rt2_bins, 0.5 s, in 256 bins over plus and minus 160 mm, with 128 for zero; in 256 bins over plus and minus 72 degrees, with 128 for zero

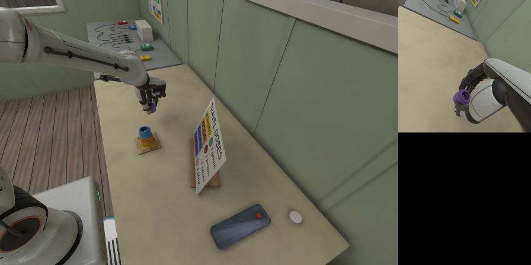R 473 398 92, 1 0 -100, 55 84 0, 35, tips 21 37 177, 33 94 178, 9 94 178, -14 60 80, -31 59 73. Base. Camera 368 -295 625, 32 61 -72, 90 -44 4

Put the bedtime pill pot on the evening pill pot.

0 117 87 146 128 128 174 217 128 128 128 128 128 128 128 128 128 128 128 128 128 128 128 128 128 128
